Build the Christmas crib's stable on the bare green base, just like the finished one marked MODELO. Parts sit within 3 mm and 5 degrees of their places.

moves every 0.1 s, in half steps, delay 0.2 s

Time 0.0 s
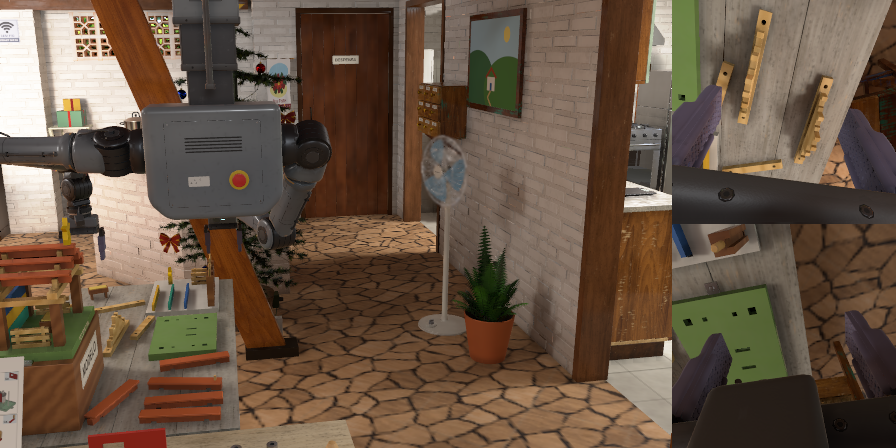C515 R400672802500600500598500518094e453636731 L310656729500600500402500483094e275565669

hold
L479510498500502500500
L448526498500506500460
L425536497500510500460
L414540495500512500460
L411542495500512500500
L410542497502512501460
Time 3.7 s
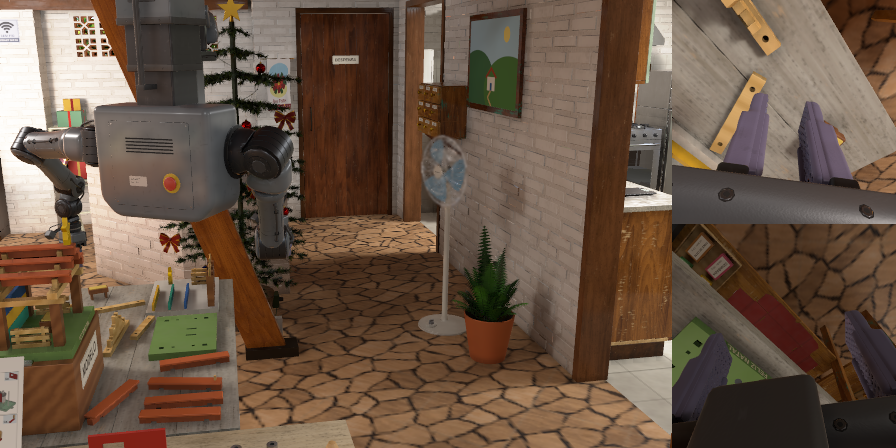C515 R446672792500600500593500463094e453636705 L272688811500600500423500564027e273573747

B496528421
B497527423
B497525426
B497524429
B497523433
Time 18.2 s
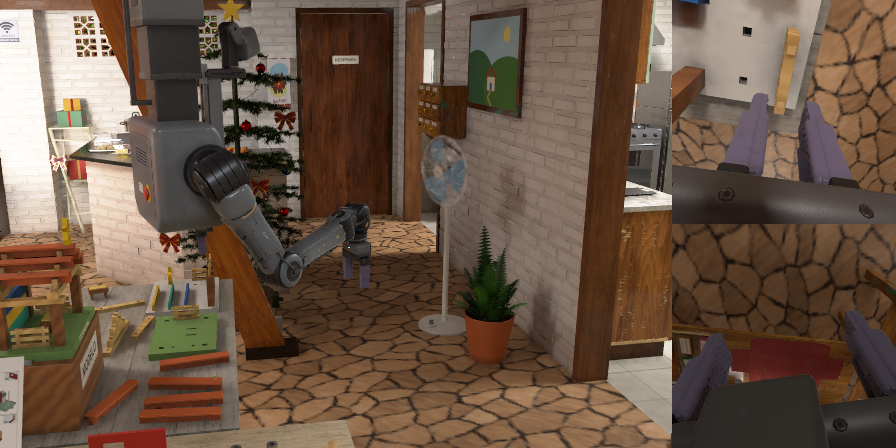C515 R511684751500600500547500412094e460647680 L363699885500600500483500599027e343585828

hold
hold
hold
L500504500
L498530501
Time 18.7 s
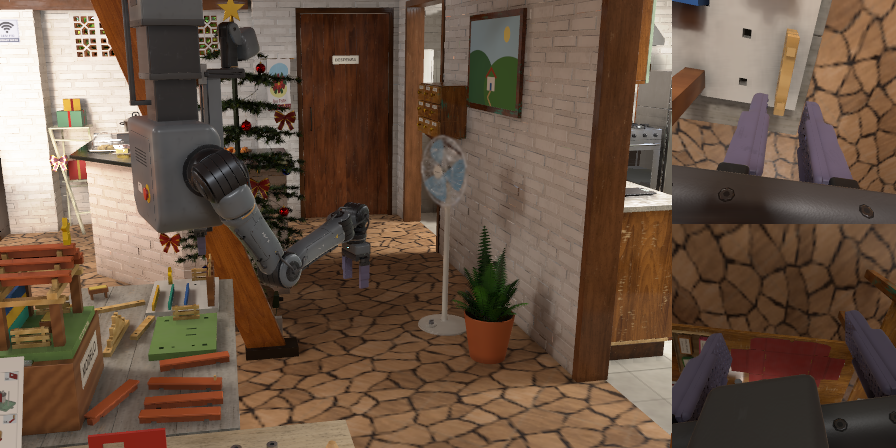C515 R512683752500600500547500412094e460648680 L363699885501600500483500599027e342585828

L496558501
L497572500
L499572498
L500556500
L500538500
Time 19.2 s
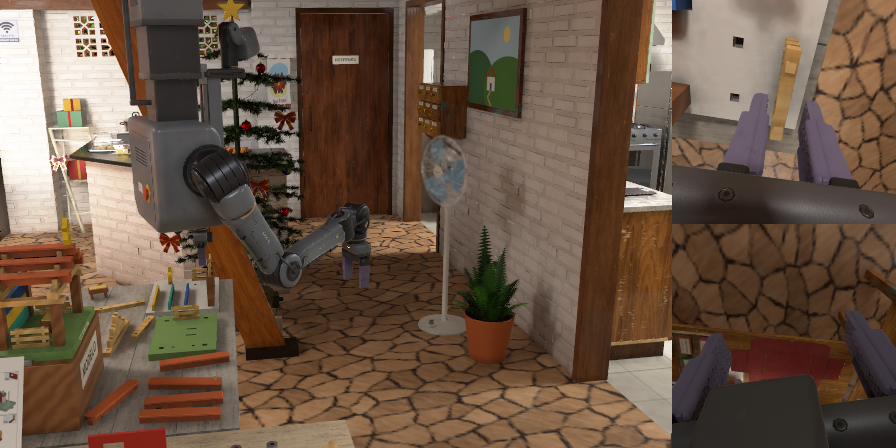C515 R512683752500600500547500412094e460648680 L362712886501600500483500599027e349590829

L498518501
hold
hold
L503500500500500500473
hold
hold
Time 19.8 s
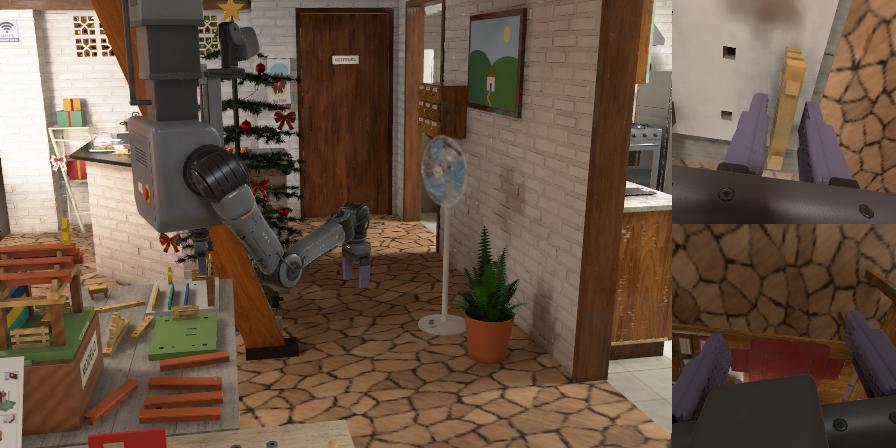C515 R512683752500600500547500412094e460648680 L362719886501600500483500599027e354596829

hold
hold
hold
hold
hold
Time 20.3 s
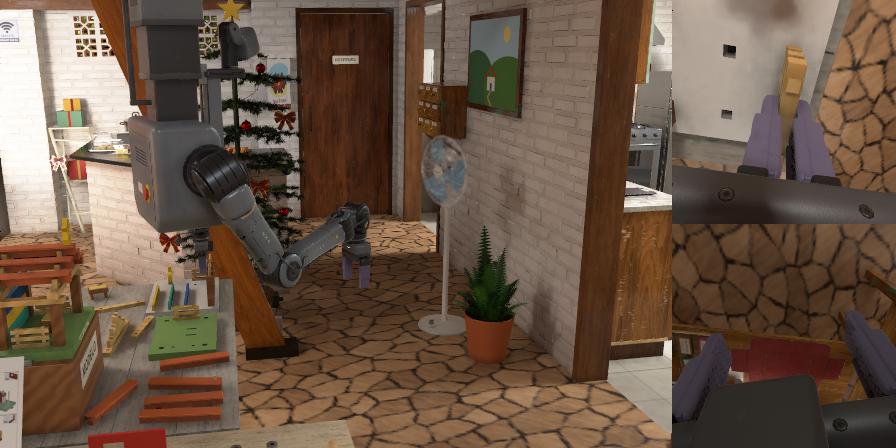C515 R512683752500600500547500412094e460648680 L363719886501600500483500599011e354597829

L500482500
L498464497500502500500
L493454478500514500500
L490456455500526500500
L485470435498534501500
L483486422498536501500
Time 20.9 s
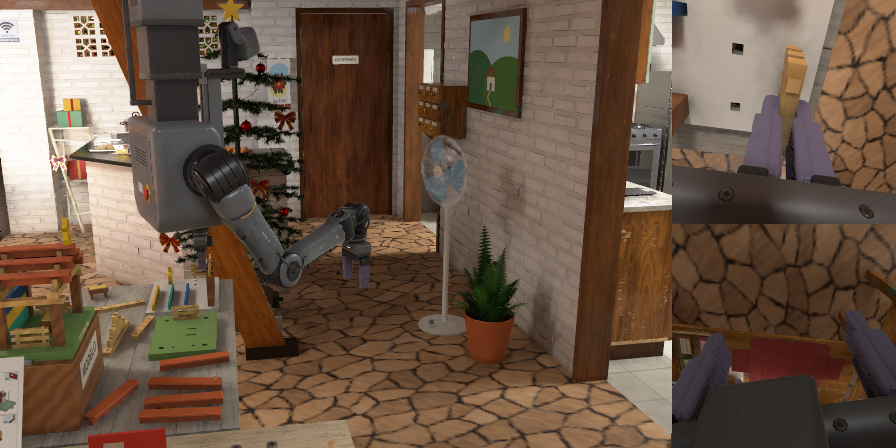C515 R512683752500600500547500412094e460648680 L362712884501600501488499599011e348590829

L486492420500536500500
L485492418499538498500
L483492419499536498500
L483492419500536500500e454478473
L485492418498536501500e457480470
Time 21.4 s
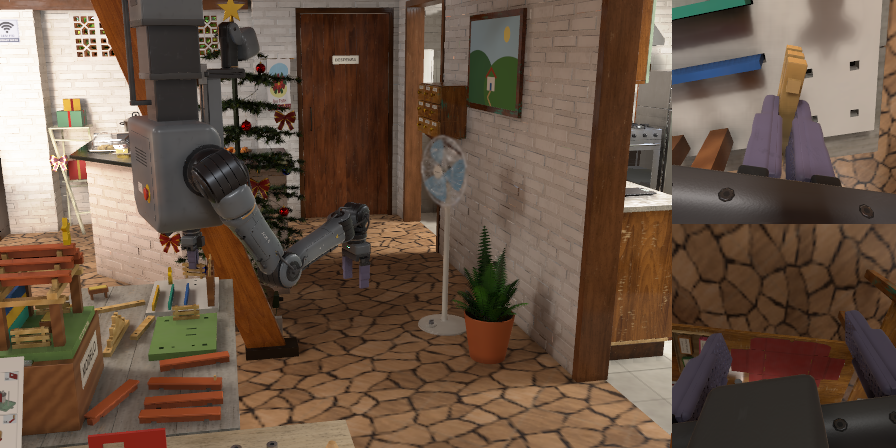C515 R512683752500600500547500412094e460648680 L358707863500600500522499598011e331580822

L487492419497536500500
L490492419500538500500
L496492420500538500500
L502492418500536500500
L510490419499536498500
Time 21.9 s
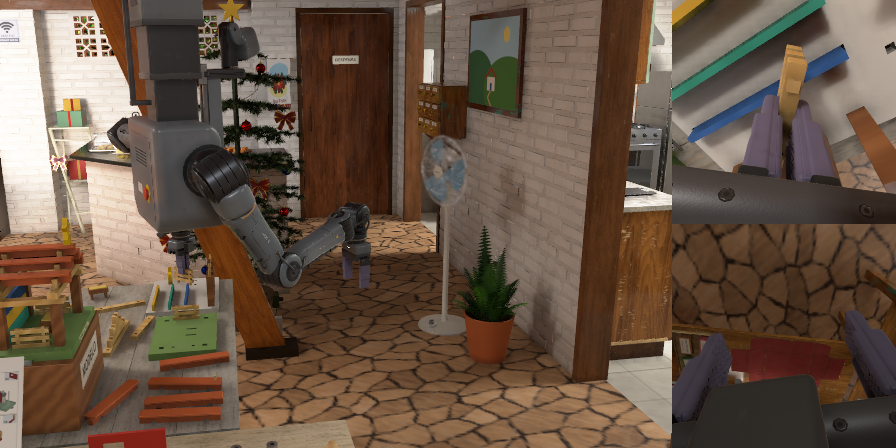C515 R512683752500600500547500412094e460648680 L354705840500600500555499584011e320573815

L516490419497536500500
L524490423500536500500e492494493
L531490425500536500500e500502500
L538492428500536500500e510504510
L544492430500536500500e518512517
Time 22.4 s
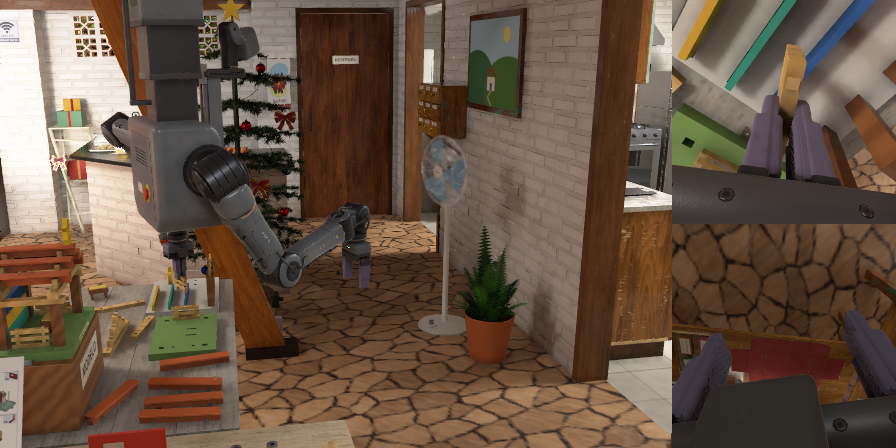C515 R512683752500600500547500412094e460647680 L357702818501600500581500559011e316569811

L550490434500536500500e520520520
L553490438498536501500
L558492445500536500500
L562492447500538500500
L564492445500538500500
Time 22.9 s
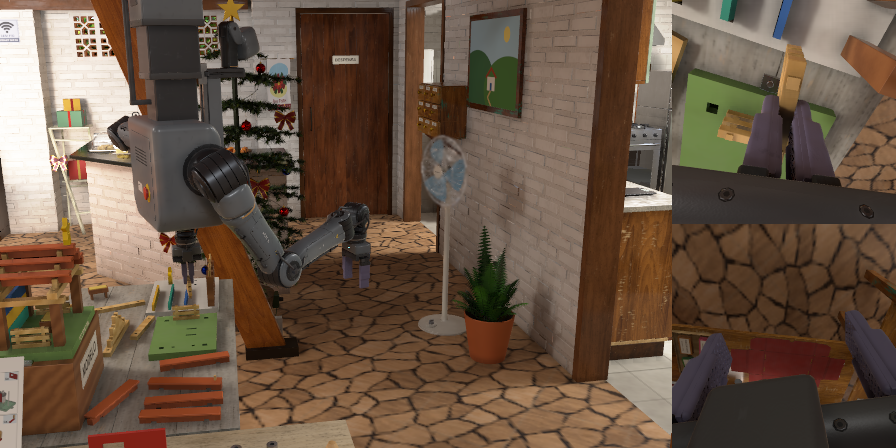C515 R512683752500600500547500412094e460647680 L370699799500600500596500527011e322573816

L564492448500536500500
L565492450498536501500
L565492450498536501500
L565496450500536500500
L562510452500536500500
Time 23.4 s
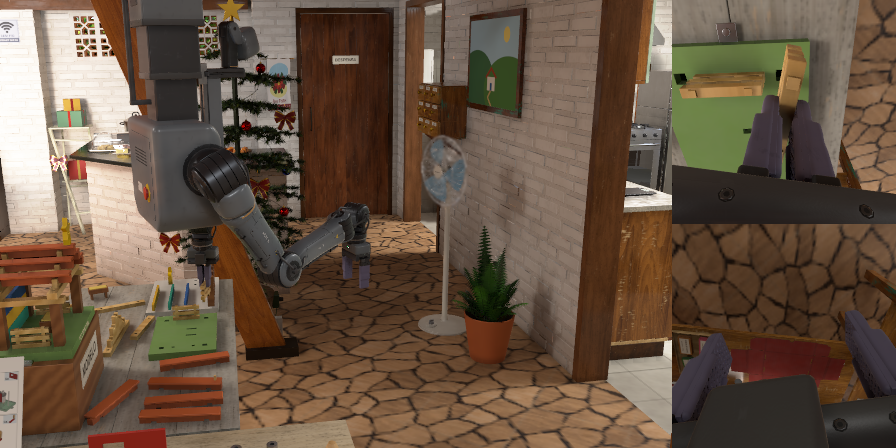C515 R512684752500600500547500412094e460647680 L388697784500600500600500491011e340586827

L554528456500536500500
L540548469500534500500e581546500
L521558484500530500500
L508536494500518500500
L500510497
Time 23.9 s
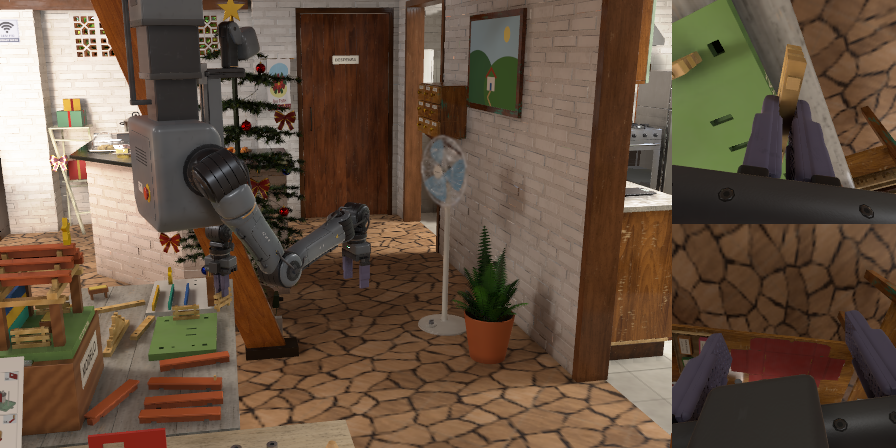C515 R512683751500600500547500412094e460647680 L403703772500600500591500458011e367601830

L498500501
hold
hold
R500490500e500490500 L500490500e497490500
R500474500e500474500 L500476500e498474501
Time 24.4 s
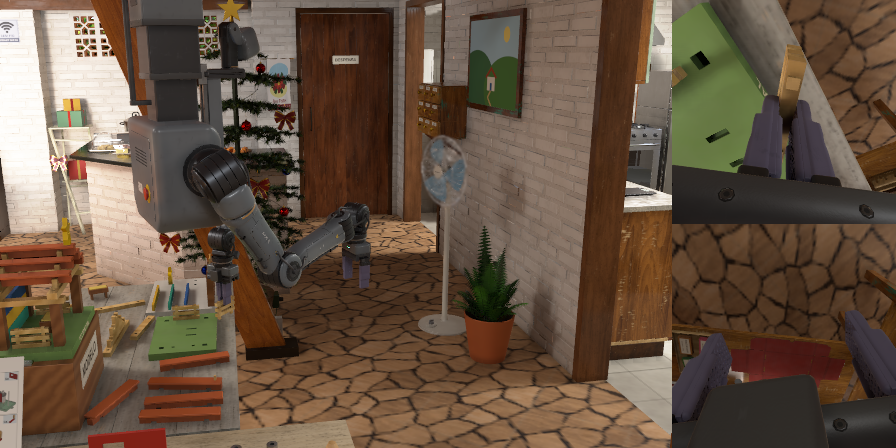C515 R512683752500600500547500412094e460648680 L404707771500600500587500451011e370603830

R501460502e500462500 L500462500e500460500
R500452500e501458502 L501450502e498454501
R500448500e501458502 L500446500e498454501
R500454500e501460502 L500454500e500458500
R500460500e500460500 L500462500e500460500
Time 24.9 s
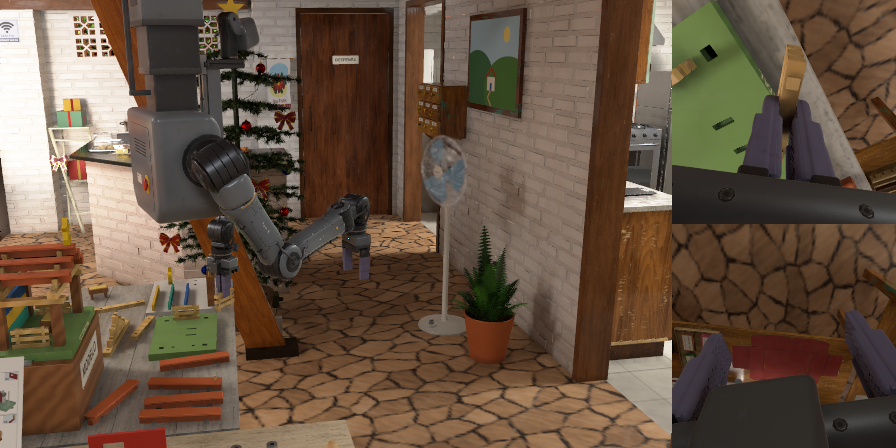C515 R512675752500600500547500412094e460640680 L404699771500600499587500451011e369596830

R500462500e500460500 L500464500e500460500
R500470500e499460498 L500468500e502462499
R500484500e499472498 L500482500e502474499
hold
hold
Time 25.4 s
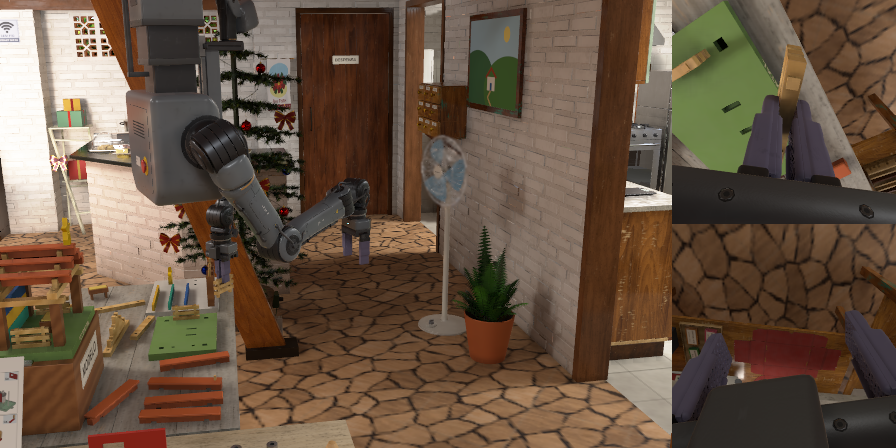C515 R512664752500600500547500412094e460629680 L404688771500600500587500451011e370584830

L500500500
hold
hold
B495502500
B483506500
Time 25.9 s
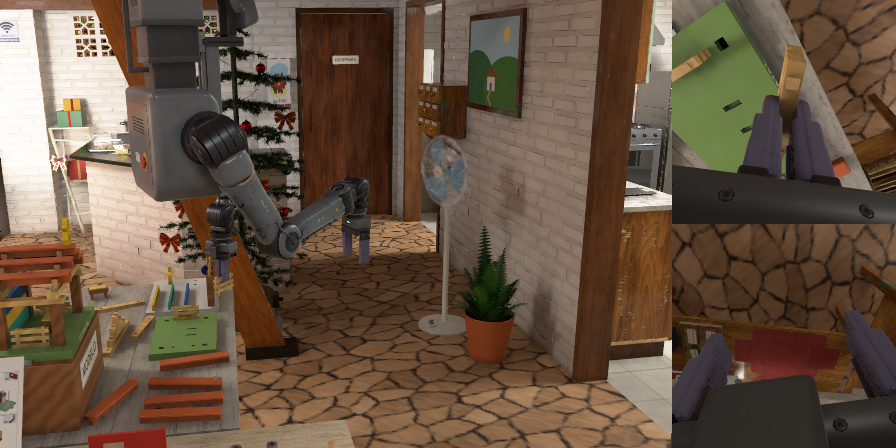C515 R512663752500600500547500412094e460627680 L404687771500600500587500451011e370583830

B468510500
B456514501
B450516501
B448517501
B450516500
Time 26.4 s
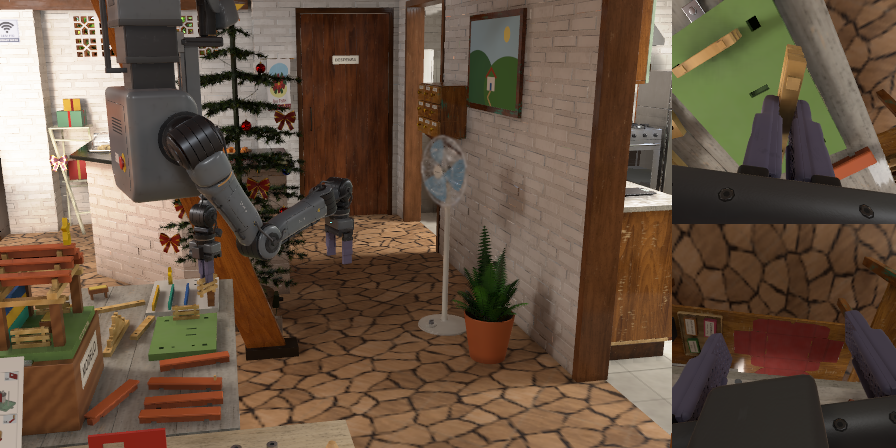C515 R496663749500600500547500412094e447627677 L388687768499600499587500451011e357583827

B458514500
B470510500
B484505501
hold
hold
